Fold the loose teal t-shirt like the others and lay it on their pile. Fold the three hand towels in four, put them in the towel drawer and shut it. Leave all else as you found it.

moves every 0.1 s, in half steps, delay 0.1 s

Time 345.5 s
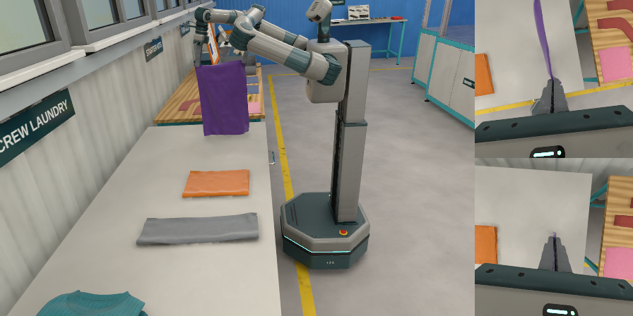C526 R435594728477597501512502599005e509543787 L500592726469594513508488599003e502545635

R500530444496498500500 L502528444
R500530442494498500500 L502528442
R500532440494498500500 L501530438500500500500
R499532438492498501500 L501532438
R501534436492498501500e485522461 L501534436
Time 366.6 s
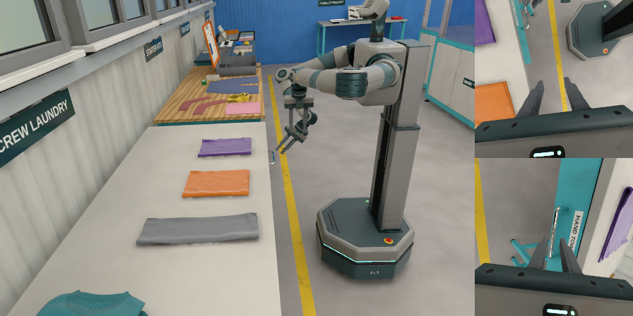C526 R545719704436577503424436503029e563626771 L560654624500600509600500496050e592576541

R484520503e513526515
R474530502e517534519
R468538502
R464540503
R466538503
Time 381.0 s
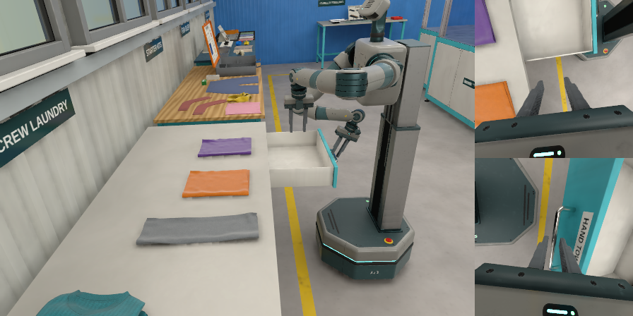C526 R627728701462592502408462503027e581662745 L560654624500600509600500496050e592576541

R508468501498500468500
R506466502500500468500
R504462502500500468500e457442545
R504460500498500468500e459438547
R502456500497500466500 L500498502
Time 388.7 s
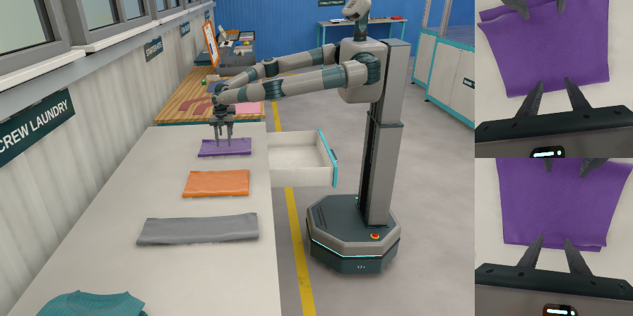C526 R468691714500600500400500504052e540605758 L466692676500600500600500495053e535602629

hold
hold
hold
hold
R504506500 L504506500
R504518500 L504518500
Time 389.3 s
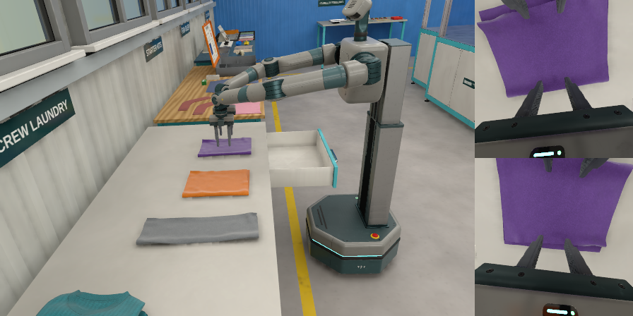C526 R468691714500600500400500505052e540605757 L466692676500600500600500495053e535602629

R504534500 L502532500
R502542500 L502540500500498500500
R502542500500498500500 L502540500
R504536498 L504536500
R504522500 L502522500
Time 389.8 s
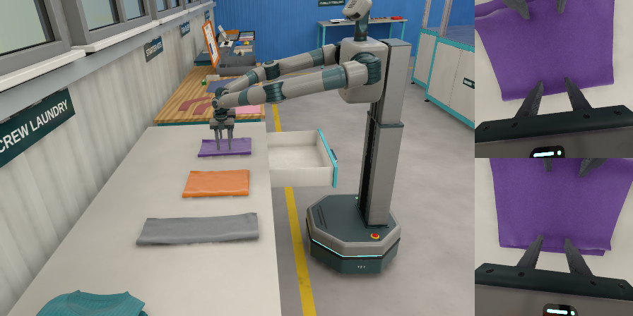C526 R468699714500600500400500504052e541610754 L466699676500600500600500496053e536608632

hold
hold
L504498500500500500497
hold
hold
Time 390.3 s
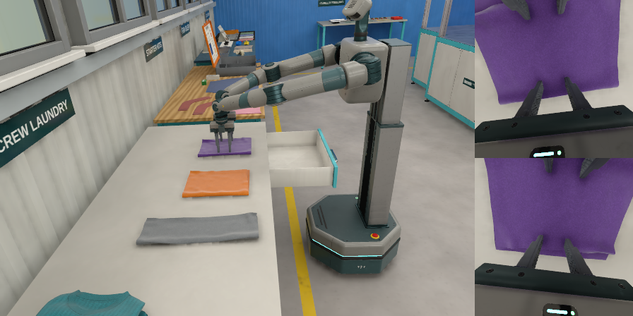C526 R468701714500600500400500504052e541612753 L466701676500600500600500496050e536609632

hold
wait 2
L504496500500500500503
hold
L504496500500500500497
hold
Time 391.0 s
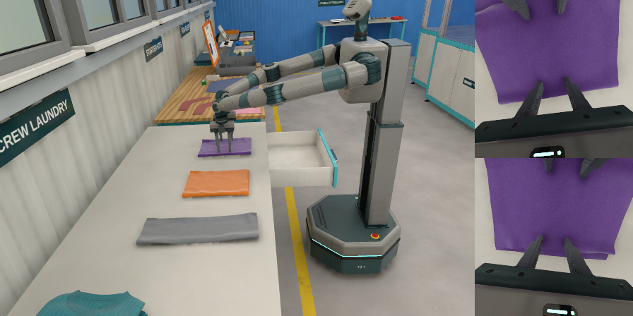C526 R468701714500600500400500504052e541612753 L466701676500600500600500496053e536609632

hold
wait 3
R506498502 L502500500
R506502502 L502502500500500500503
R504506502 L504506502
R504508502 L504508502
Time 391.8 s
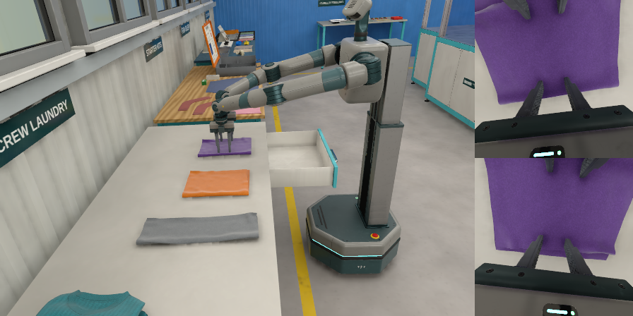C526 R468702714500600500400500504052e542612753 L466702676501600500600499496053e536609633

R504510500 L504508500500500502497
R504510502 L504506500
hold
R504506502
R504504502500500500493 L504506500500500500493
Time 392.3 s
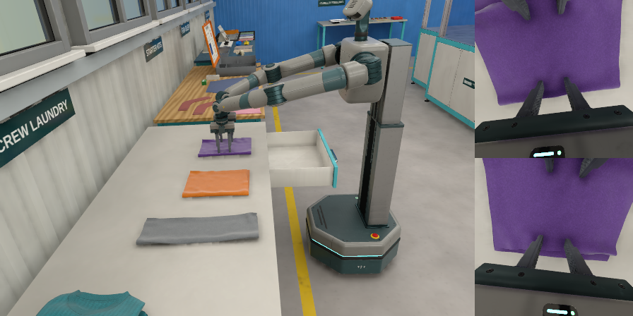C526 R468702714500600500400500504052e542613752 L466702676500600500600500496050e536610633

hold
R504506502 L504506500
R504506502500500500504
hold
hold
hold
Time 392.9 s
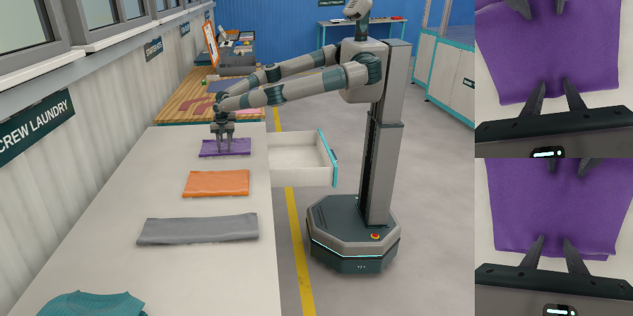C526 R468702714500600500400500503047e542613751 L466702676500600500600501496043e536610633

L504506500
R504506502500500500504 L502506500500500498496
hold
R504506502500500500490
L504506500
R506506502500500500504 L504508500498500500494
hold
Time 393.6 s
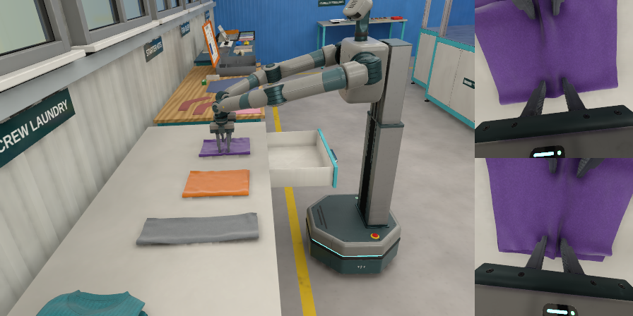C526 R468702714500600500400500503033e542613751 L466702676500600500600500496034e536610634

L504506500
L504506500500500500500
R504506502500500500493 L504506500500500500494
hold
hold
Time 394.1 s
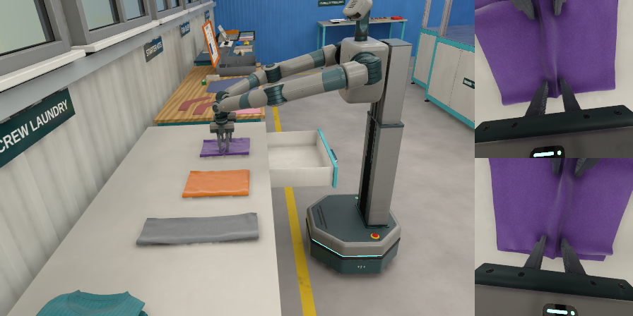C526 R468702714500600500400500503030e542613752 L466702676500600500600500496029e536610634

hold
R504506502500502500495 L504508500500500500495
hold
L506506498
hold
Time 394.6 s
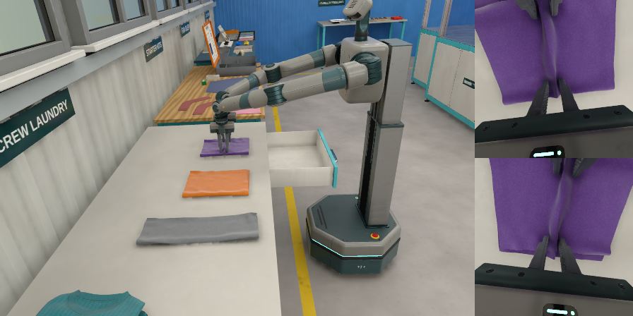C526 R468702714500600500400500504026e542613752 L466702676500600500600500496025e536610634

R504506502500500500494 L504508498500500500493
hold
L504508500
L504506500
R504506502500500500493 L504506500500500498493
hold
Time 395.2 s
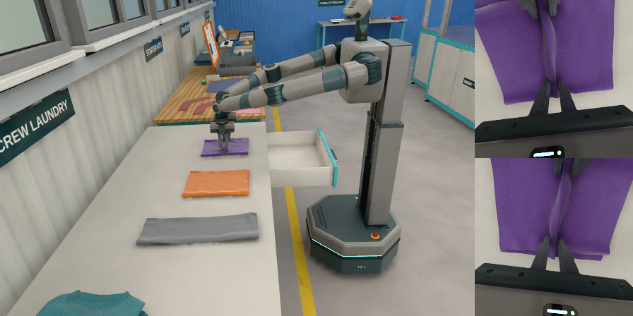C526 R468702714499600500400499504016e542613752 L466702676500600500600500496016e536610634

R506508504500500500492 L504508498
R506506504500500500492 L506508498500500500500
L506508498500500500494
hold
R504506502 L504508498500500500493
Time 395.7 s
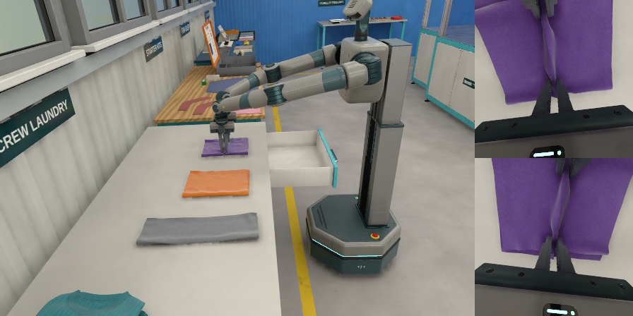C526 R468702714499600500400499504012e542613753 L466702676500600500600500496013e536610634

R504506502500500498490
L504506498500500500495
R506506502500500498495 L504506498500500500495
R506508502500500500495 L504508498500500500495
R506506502500500500495
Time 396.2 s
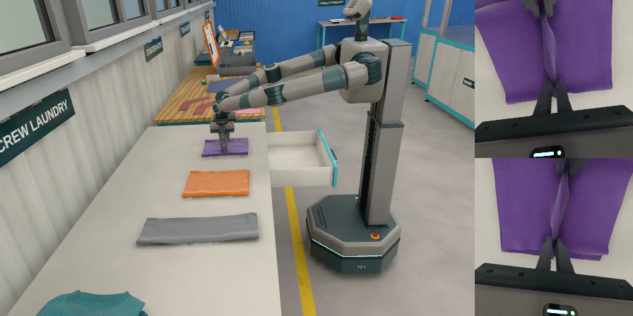C526 R468702714500600500400500504010e542613752 L466702676500600500600500496011e536610633

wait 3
R506508502
L504506498
hold
R506506502
hold
hold
R506496504 L504496498
R506484504 L504486498
R504472504 L504472498
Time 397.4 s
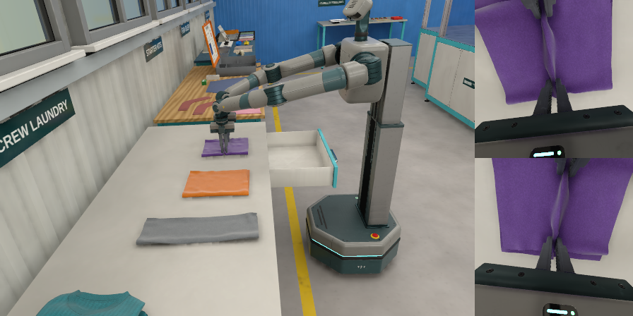C526 R468702714499600500400499504010e542612753 L466702676500600500600500496011e536610632

R504460502 L504460500
R504448502 L504450500
R506442502502500500500 L504444500
R506436502 L502438498500500498500
R504432502 L502432500
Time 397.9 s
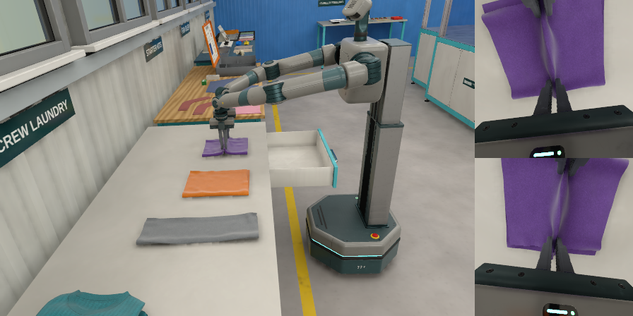C526 R468694714500600500400500504009e541607757 L466694676500600500600500496010e535604629

R504428502 L504428500498500500500
R504424502500502502500e495456512 L506424500498500502500e499454492
R508424501500502504500 L508424499498500506500
R510424501500500506500 L510426499500500506500
R510432501500500506500 L512430499500500506500
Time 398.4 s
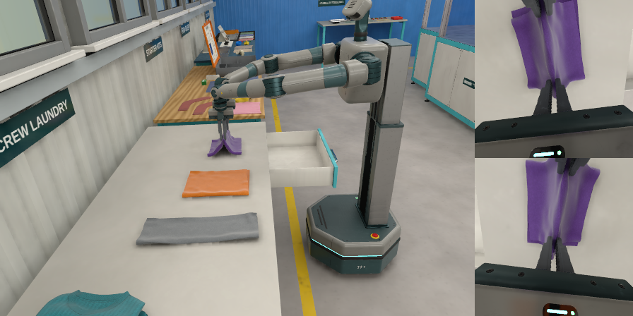C526 R469680714498600501400498504009e540598762 L466680676498600499600502496010e535595625

R510436501 L510436501
R510444501500500504500 L510444499500500504500
R510448501500500504500 L510450501500500504500
R510456501500500504500 L510456499500500504500
R508460499 L510460499500500504500
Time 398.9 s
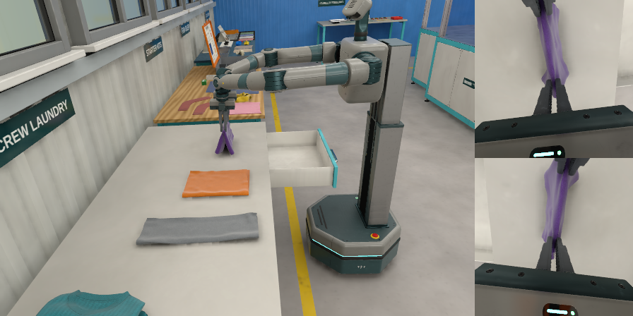C526 R470668714495600501400495504009e540591768 L468668676495600500600505496010e536588620

R506472500 L508472499
hold
hold
hold
R504498502
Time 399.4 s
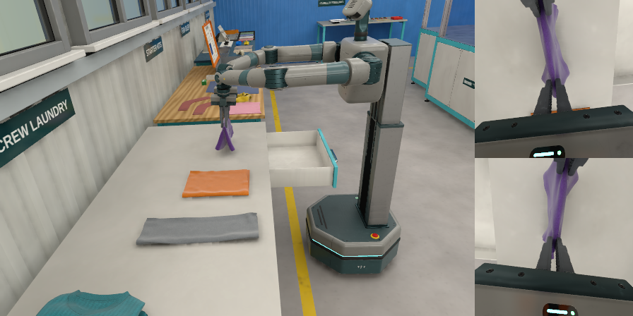C526 R470664714494600501400494504009e540589768 L469664676494600500600506496010e536586618

hold
R504498502500500502500 L504496500
hold
hold
hold
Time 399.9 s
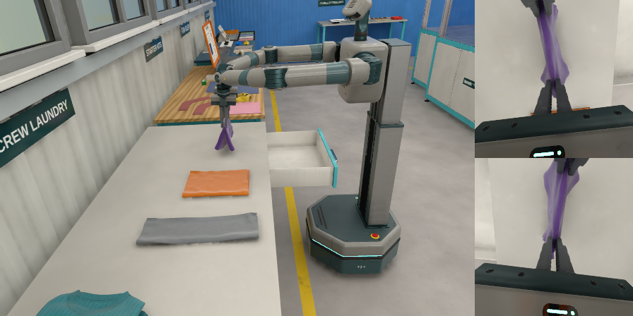C526 R471664714493600501400493504009e540589769 L469664676494600500600506496010e536586618

hold
hold
hold
hold
hold
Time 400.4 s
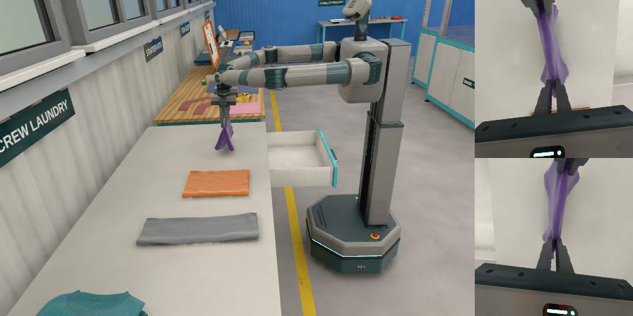C526 R471664714493600501400493504009e540589769 L469664676494600500600506496010e536586618

hold
hold
hold
hold
hold
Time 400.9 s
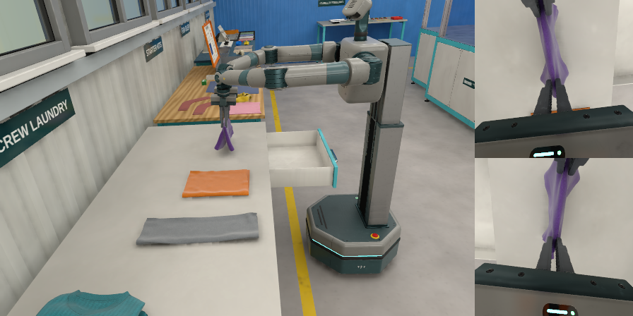C526 R471664714493600501400493504009e540589769 L469664676494600500600506496010e536586618

hold
hold
hold
hold
hold
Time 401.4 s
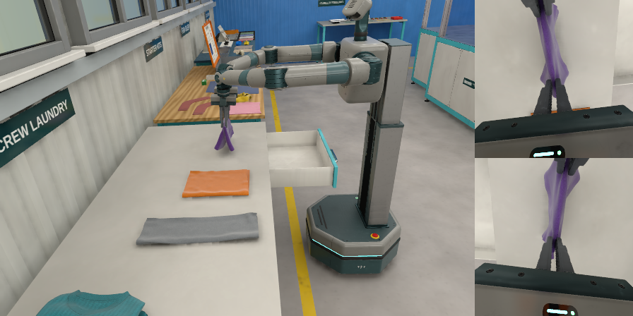C526 R471664714493600501400493504009e540589769 L469664676494600500600506496010e536586618

hold
hold
hold
hold
hold
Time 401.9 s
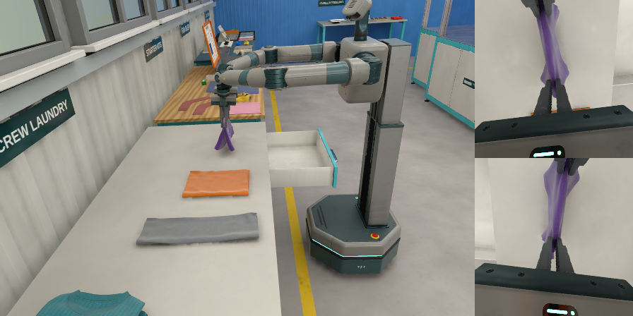C526 R471664714493600501400493504009e540589769 L469664676494600500600506496010e536586618

hold
hold
hold
hold
hold
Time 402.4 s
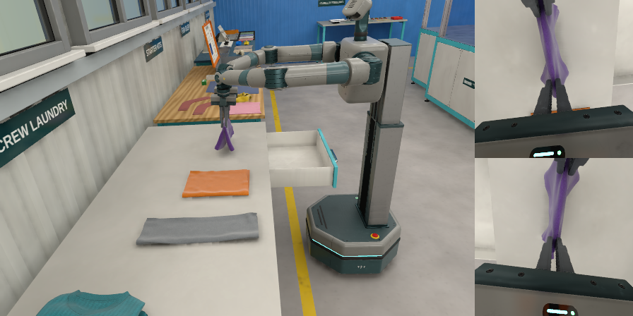C526 R471664714493600501400493504009e540589769 L469664676494600500600506496010e536586618

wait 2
R523496508e501494514 L523496508500500502500e502492496
R541494515500500502500e507492544 L541494515
R558492524e513488565 L558492522500500504500
R566492527498500504500e513488571 L564492525500500504500
R568494527 L568494527
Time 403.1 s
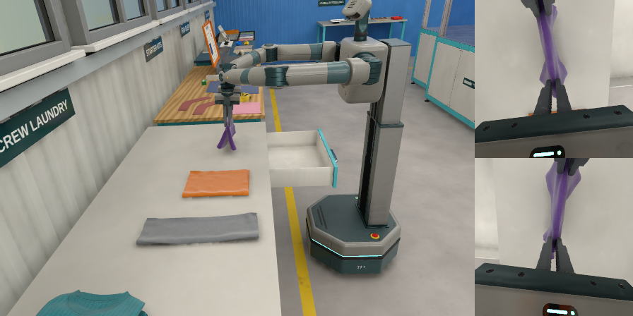C526 R478663717491600501400491504009e542587778 L476664679492600500600508496010e537584614

R568496527500500502500 L568494527500500502500
R570496527500500502500 L570496527500500502500
R572496529500500502500 L572496529500500504500
R576496530500500504500 L576496528
R579496532 L578496530500500504500
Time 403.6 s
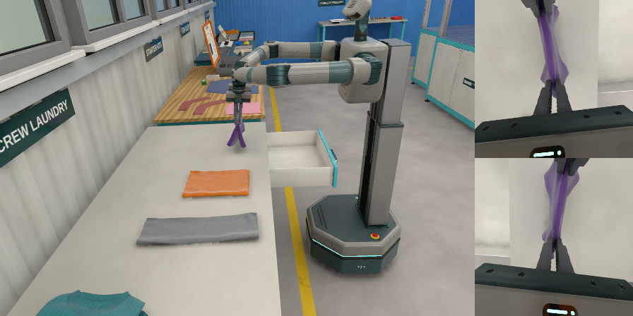C526 R492663722489599501401489504009e546585792 L490663684489599500599511496010e538582610

R581498532500500504500 L583496532500500504500e500490502
R583498534 L583498534500502504500e500488504
R585500536500500504500 L587498536500502504500
R589500538498500504500e530492560 L589498536500500504500
R593500539498500506500e532496560 L593500539500500506500
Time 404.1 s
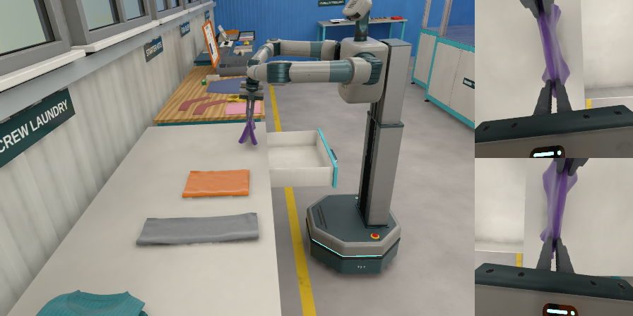C526 R508663729485599501401485504009e551584806 L506663691486599500599514496010e538579611

R597502541500500506500e535498562 L597502541501500508500
R603506543501500508500e539502565 L604508545501500508500
R606510544501502508500 L606510544501500510500
R604514545501500510500 L606514544501500508500
R599518543501500508500 L599518543501500510500
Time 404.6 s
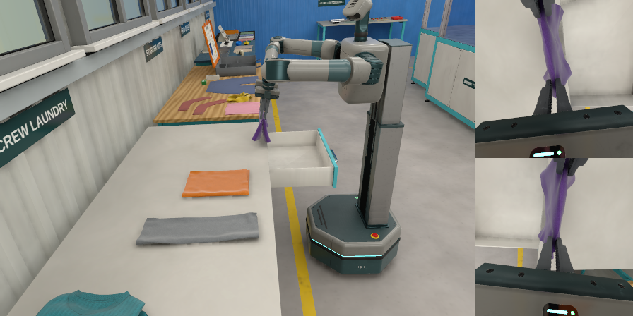C526 R528665738479598501402479504009e559584819 L526664700479598501598521496010e537578617

R589522538501500508500 L587522538501500508500
R575526533501500510500 L575526533501502510500
R558534526501500512500 L558534526501502512500
R544544521501500512500 L544544519501500514500
R533560516501500514500 L533560516501500514500e493540547
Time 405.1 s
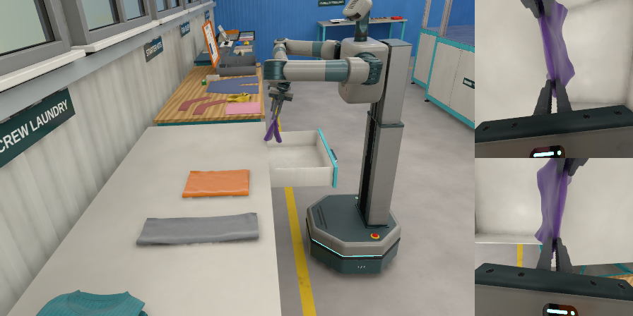C526 R542671744472596501404472504009e565590826 L540671707472596501596528496010e535583628

R525574512501500514500 L525574512501500514500
R519582509501500516500 L519582509501500516500
R512584505501500516500 L514584505501500516500
R506578502501500518500e506570496 L506578502501500518500
R502572498501500518500e506568494 L500572500501502518500
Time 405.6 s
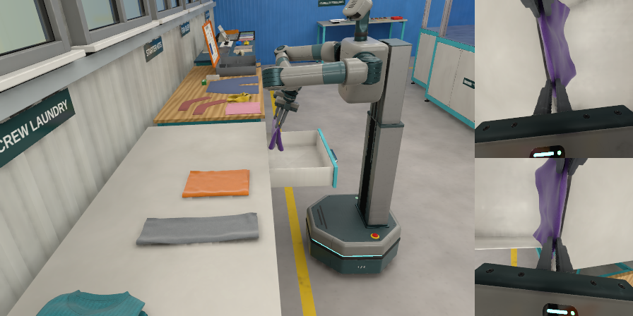C526 R545687747463593502407462503009e567604827 L544687709462593501593538497010e534595637

R496568498499500518500e507562489 L494568498499502518500
R490566499499500518500 L490566499499500516500
R484564499499500518500 L486564499501500516500
R482558499501500516500 L484560499501500516500
R486540499 L488542497
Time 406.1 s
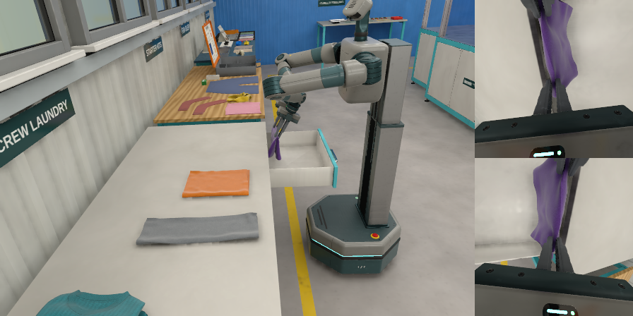C526 R543701747452588502412452503009e569616825 L541701709452588502588548496010e536606641

R494522498 L492522499
L498506498
R502500498
hold
hold
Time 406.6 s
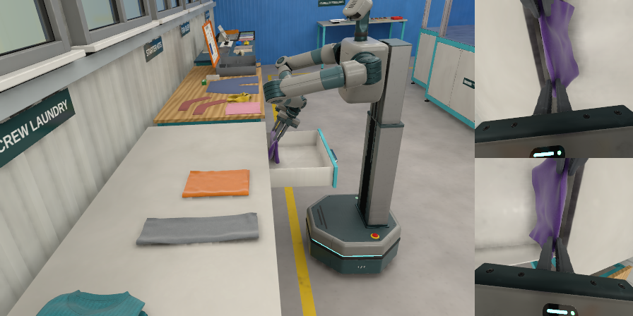C526 R542704747450587502413450503009e569619825 L540704709450587502587550496010e536609642

R502498498500500502500
hold
L500498496
hold
hold
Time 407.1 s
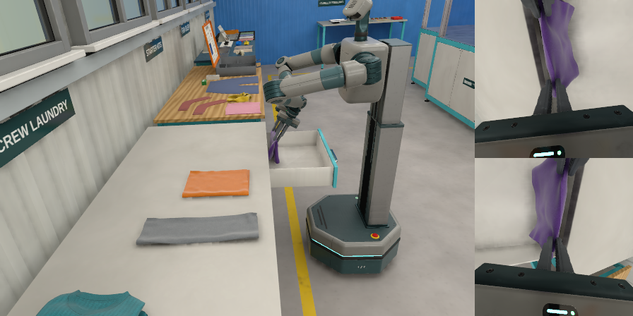C526 R542704747450586502414449503009e569619825 L540704709450587502587550496010e536609641

hold
hold
hold
hold
hold
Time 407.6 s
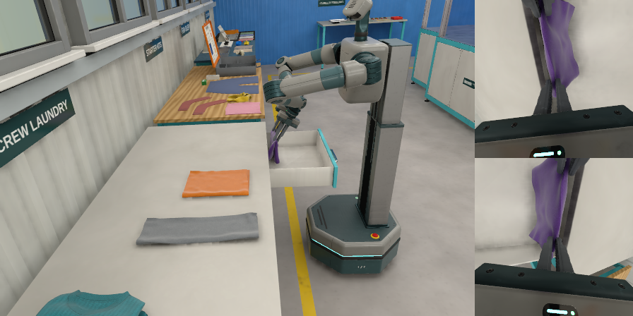C526 R542704747450586502414449503009e569619825 L540704709450587502587550496010e536609641

hold
hold
hold
hold
hold
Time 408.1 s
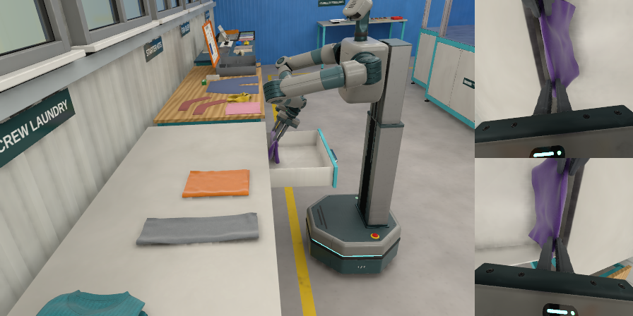C526 R542704747450586502414449503009e569619825 L540704709450587502587550496010e536609641

hold
hold
hold
R504504498 L506506498
R508512497 L510514497
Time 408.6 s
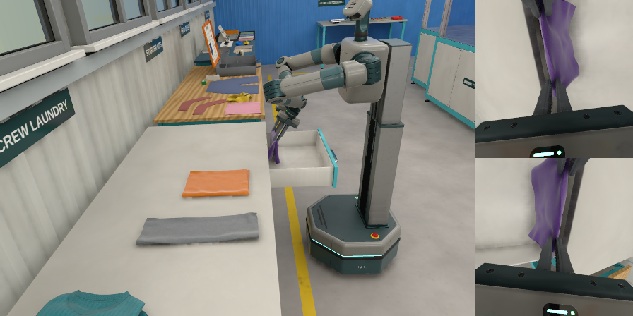C526 R542704747449586502414449503009e569619825 L540704709450587502587550496010e536609641

R514518497 L516522499e505520510
R520520497500500500500 L522524498e505520512
R530520496 L532522498e505522514
R540518497 L542520495e507528514
R552516496 L552516496e507530516
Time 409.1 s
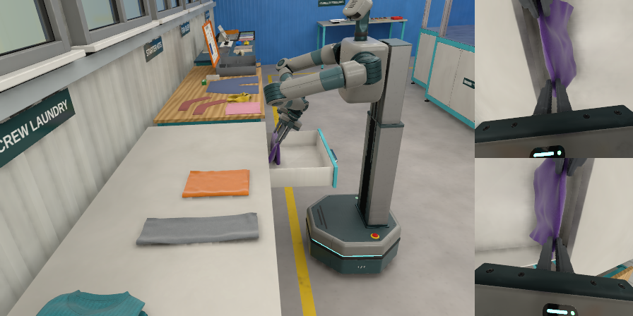C526 R546708746450586502414450503009e570623824 L545708709450587502586550496010e537613643

R560516498 L560516496e510534521
R562518495500500498500 L562518497e512538523
R562520495500500496500 L562522497500500498500e511538519
R556522496 L556524496500500496500e511534515
R552524496500500494500 L552524496500500494500
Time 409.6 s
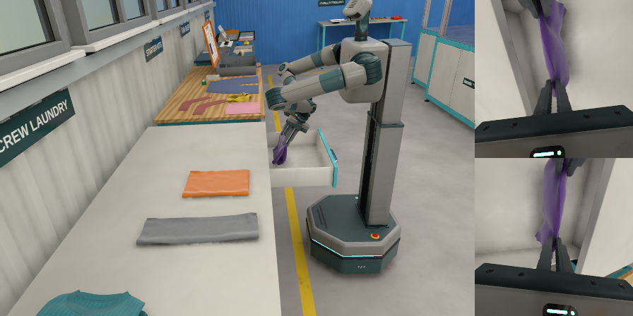C526 R558712746451587502413451503009e573630823 L556713708451587502587549496010e539621648

R546522497 L546522497500500494500
R540520497500500496500 L540520497
R534518497500500496500 L534518497500500496500
R528516498e502510496 L528516498
R518510499e500504496 L518510497
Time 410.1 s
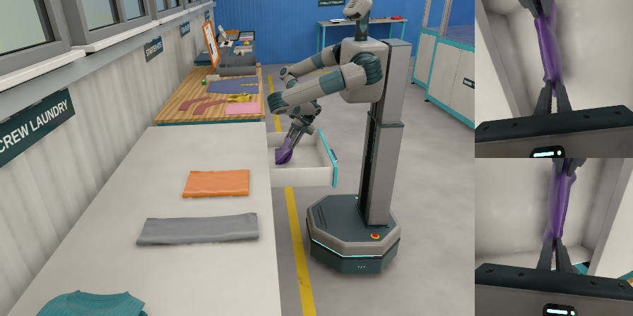C526 R565717746454589501411454504009e575635823 L564717708454589502589546496010e541626650

L510504497
hold
R504498498
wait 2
R508504497500500498500 L508504499500500498500
R514510499 L514510499
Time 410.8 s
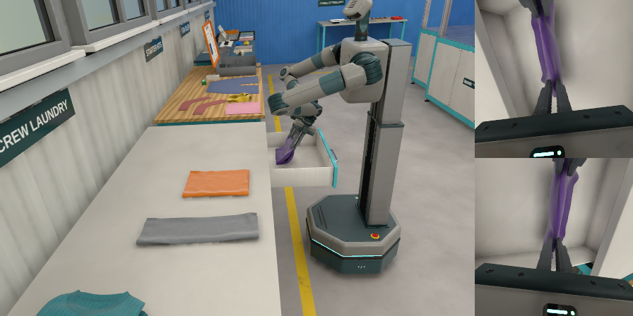C526 R567718745454589501411454503009e575635822 L565718708454589502589546496010e542627650

R520520499502502496500 L520518499502500496500
R526526498 L524524498
R530532498502500496500 L530532498502500496500
R534536497502500494500 L534538497500500494500
R538540497499500492500 L538542497499500492500e514530505
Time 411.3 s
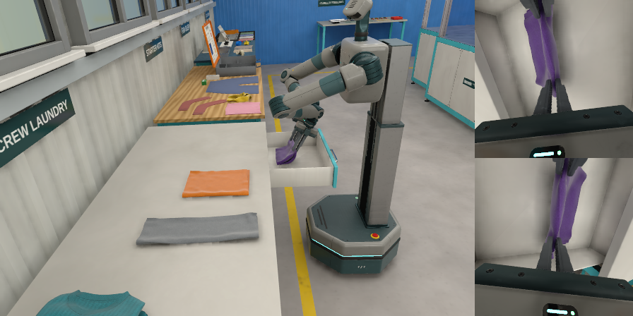C526 R571723745457590502410457504009e577639821 L570723708457590502590543497010e544632650

R538542497499500492500 L536542497499500492500e514528505
R534540497499500492500 L534540497501500492500e512526501
R530536498499500492500 L530534498501500492500
R526528498 L526528496
R522522498500500494500 L522524496500500494500
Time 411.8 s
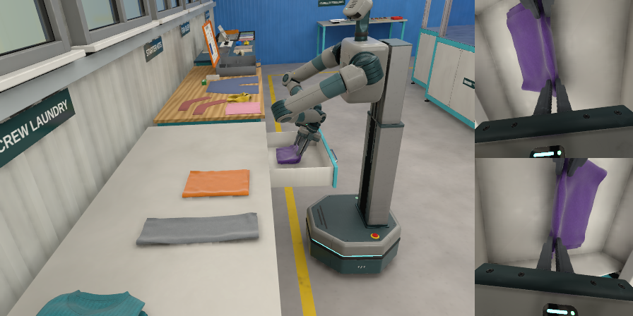C526 R578731745461592502408461504009e579644820 L576731708462592502592538497010e547638651

R514514499
hold
L504502500
hold
hold
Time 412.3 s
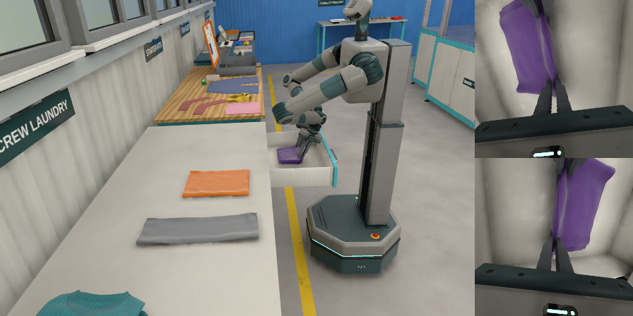C526 R579733745463593502407463504009e580645820 L578733708463593502593537497010e547639651

hold
hold
L502498498
R500500496
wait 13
R502498498500500500506 L502498498500500500504
hold
R502498498500500500510 L502498498500500500510
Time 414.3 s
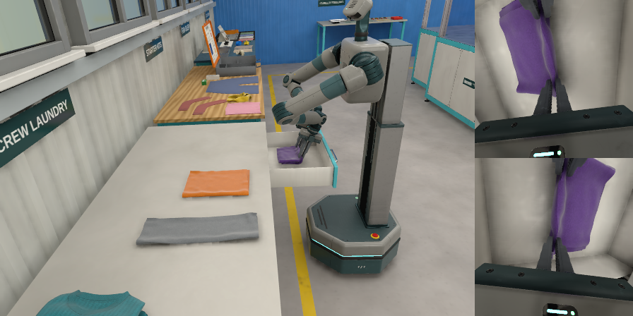C526 R579733745463593502407463504010e580645820 L578733707463593502593537497011e547640651

R504498500500500500507 L504498498500500500506
R504496500500500500508 L504498498500500502507
R506496500
R506496500502500500509 L504498500500500500515
hold
